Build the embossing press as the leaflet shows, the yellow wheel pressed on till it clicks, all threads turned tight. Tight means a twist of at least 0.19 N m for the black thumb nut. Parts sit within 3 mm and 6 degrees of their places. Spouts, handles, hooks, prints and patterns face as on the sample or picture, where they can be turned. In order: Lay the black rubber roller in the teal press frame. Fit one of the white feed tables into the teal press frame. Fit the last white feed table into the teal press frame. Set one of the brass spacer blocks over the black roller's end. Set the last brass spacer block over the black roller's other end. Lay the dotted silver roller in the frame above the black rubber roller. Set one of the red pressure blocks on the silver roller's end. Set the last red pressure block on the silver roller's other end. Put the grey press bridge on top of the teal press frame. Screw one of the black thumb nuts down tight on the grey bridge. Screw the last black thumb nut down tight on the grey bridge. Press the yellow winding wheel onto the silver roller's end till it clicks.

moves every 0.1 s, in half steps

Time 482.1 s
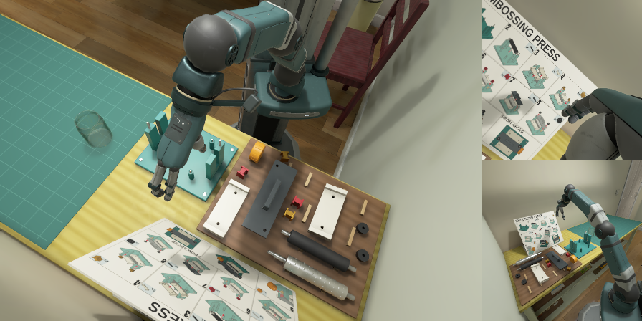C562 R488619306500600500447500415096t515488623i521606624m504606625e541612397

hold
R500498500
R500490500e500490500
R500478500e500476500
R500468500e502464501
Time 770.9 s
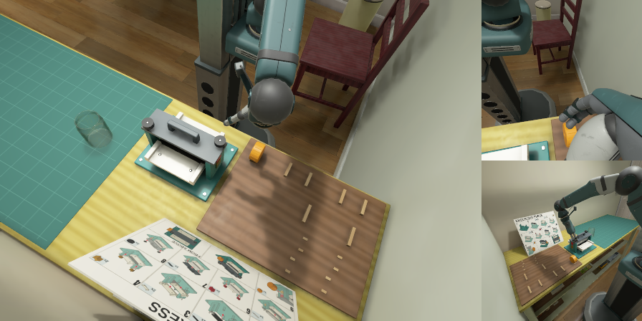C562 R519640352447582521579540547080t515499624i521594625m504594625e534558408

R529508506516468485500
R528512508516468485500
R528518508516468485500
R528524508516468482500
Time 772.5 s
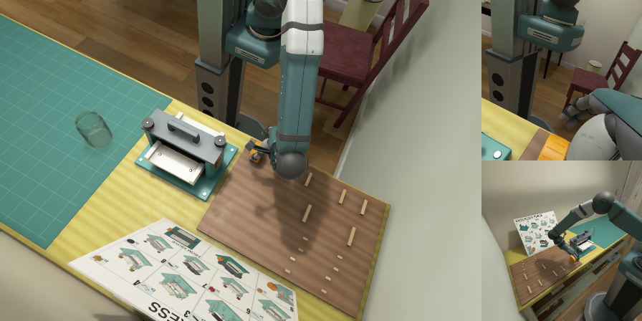C562 R535677355463591520546499589080t515499624i521594625m504594625e542578389

R497516497
R498532496499502502500
R498538496
R500530500
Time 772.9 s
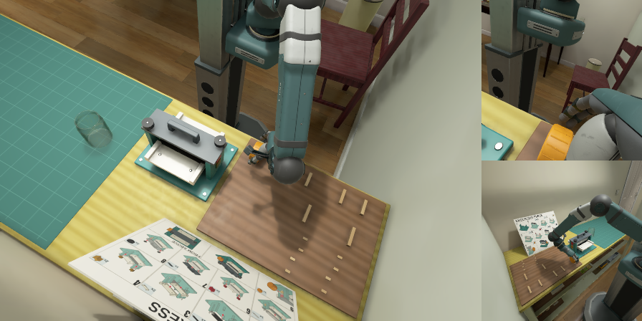C562 R534683355462590520547500588080t515499624i521594625m504594625e542581387

R499518502
hold
R500500500
hold
Rt500506500i500495500m500495500
hold
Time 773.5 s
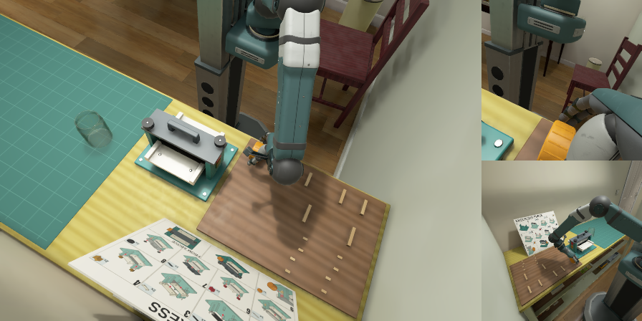C562 R534685355463591520547500588078t515500624i521593625m504593625e542582386

R500500500498498499500t500506500i500495500m500495500
Rt500506500i500495500m500495500
Rt500506500i500495500m500495500
Rt500505500i500495500m500495500
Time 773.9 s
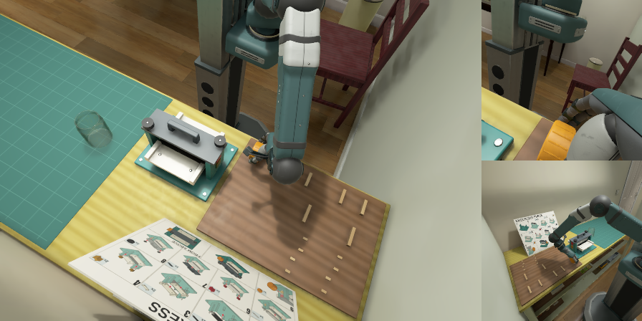C562 R534685355463591519547500588063t515508624i521586625m504586625e542581386

Rt500505500i500495500m500495500
Rt500501500i500499500m499500500
Rt500512500i500494500m500497500
Rt501523498i500487499m500493499
Rt502531495i500481498m500490498
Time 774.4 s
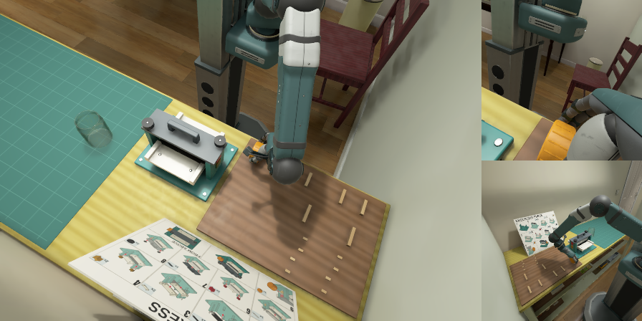C562 R534685355463591519547500588058t515511625i521584625m504584626e542581386

hold
Rt502530494i499479497m500488498
hold
R500496500
R500476500
R500450500
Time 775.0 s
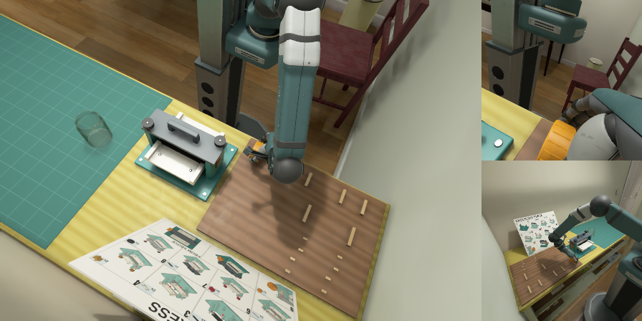C562 R534683355463591519547500588057t515512625i521584625m504584625e542580387

R502420501499502502500
R501400498497504503500
R503390497494508508500
R501392496491512511500
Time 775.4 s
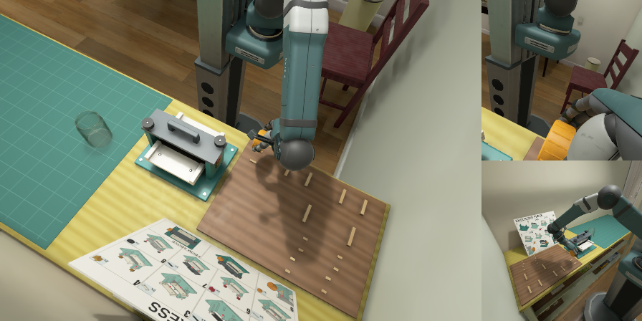C562 R535664354461590518549504587057t515512625i521584625m504584625e542570394

R501400493487518515500
R502414491483524520500
R502434489480526520500
R502452489480528520500
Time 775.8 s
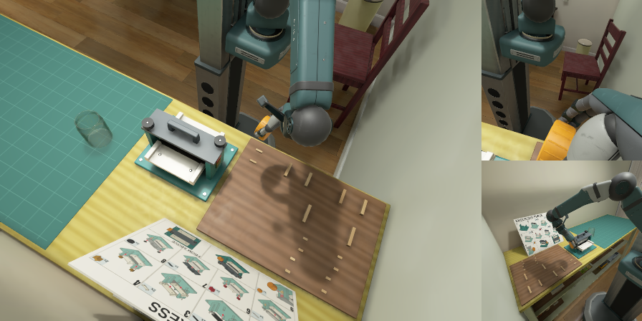C562 R535646352453587514560521577057t515512625i521584625m504584625e542562403

R502468489480528517500
R502476489480528517500
R502484489480530514500
R499490489480530514500
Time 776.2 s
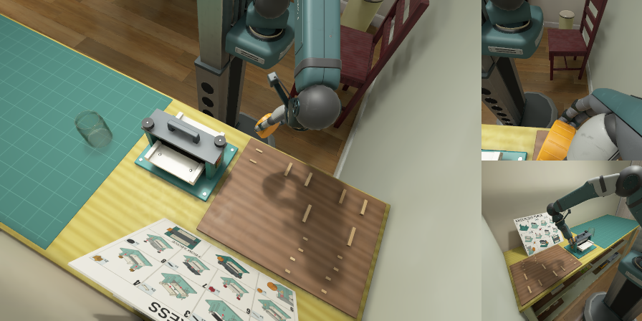C562 R535640350445582513571539559057t515512625i521584625m504584625e542558408

R499494489481530513500
R499496489480530512500
R500498487480532512500
R500498487479532509500
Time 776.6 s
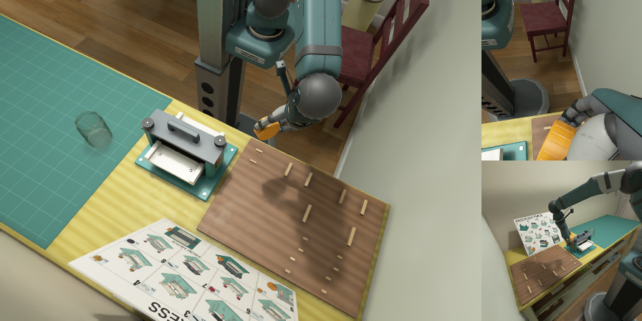C562 R534639347440579514578552536057t515512625i521584625m504584625e542556411

R499500489479532509500
R499500489481532507500
R499500489481532507500
R498500487480532504500
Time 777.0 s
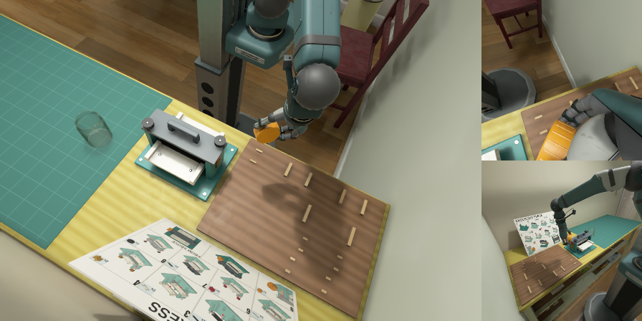C562 R534639345440578517580560509057t515512625i521584625m504584625e541554414

R498498487480534504500
R499498489482534503500
R499498489480534502500
R499498489480534502500
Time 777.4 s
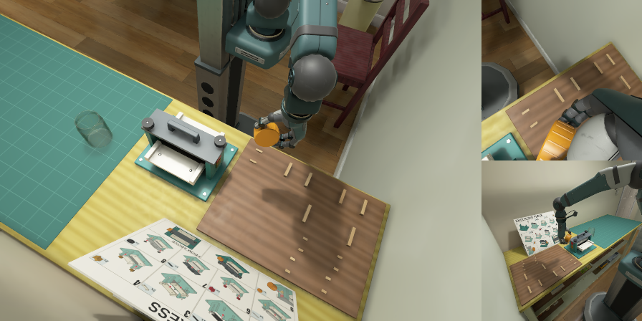C562 R534639343442579521577561481057t515512625i521584625m504584625e541552418

R499498489482534500500
R499500489480532499500t501529494
R498500487480532499500
R498498487481534497500
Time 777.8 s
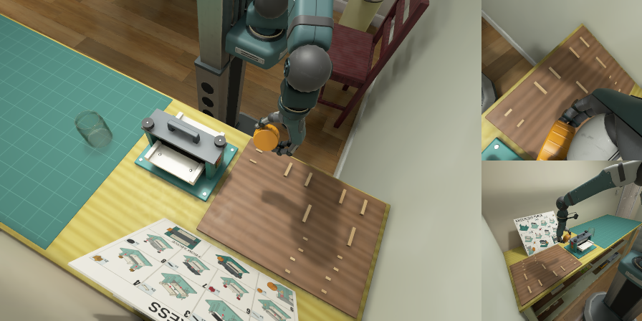C562 R534639340448582523569557455057t515512625i521583625m504584625e540550421

R498496490483534496500
R498498490481534494500
R498498490481532494500
R498498487480532493500
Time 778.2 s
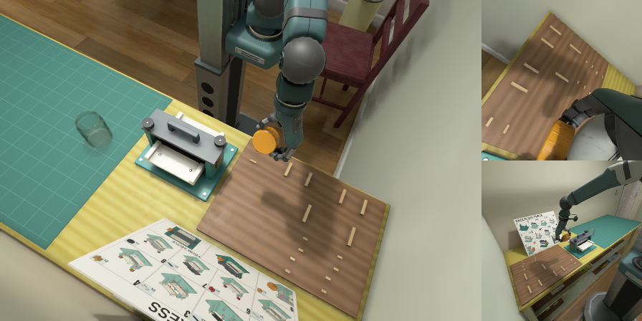C562 R534639338457587524557547433057t515512625i521583625m504584625e540548425

R498498487481532492500
R498498490481532492500
R498496490479532490500
R497498492481532489500
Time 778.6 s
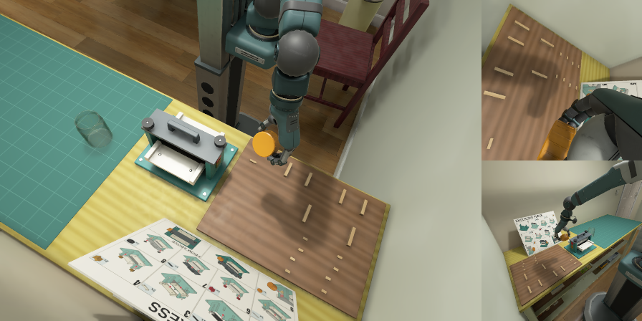C562 R534639335467592521541534415057t515512625i521583625m504584625e539546429

R497498492481532489500
R497500492482532487500
R497498492480530486500
R497498492480530486500
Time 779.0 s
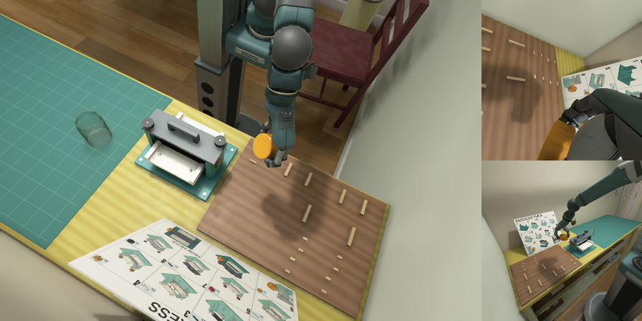C562 R534639333480597514522519404057t515512625i521583625m504584625e539545433

R498498490479530485500
R497498492479530485500
R497500492480528483500
R495500493480528483500
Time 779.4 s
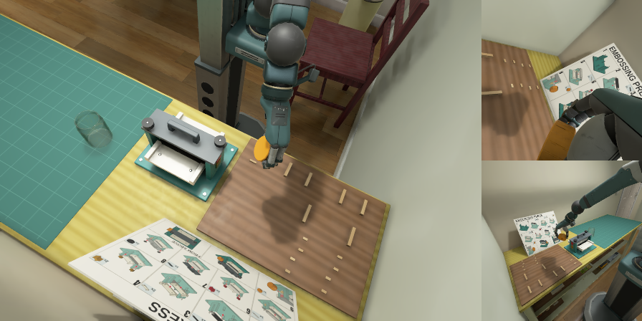C562 R534639331493600502503503400057t515512624i521583625m504583625e539544436

R495500490479528482500
R497498492479526482500
R497500492480526480500
R495500493479526479500
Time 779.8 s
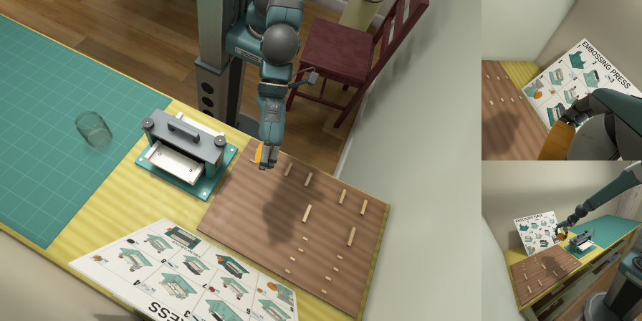C562 R533639329505599488483489402057t515512624i521583625m504583625e539543438

R495500493479524479500
R498500493479522479500
R498502493480522477500
R497502495481520479500
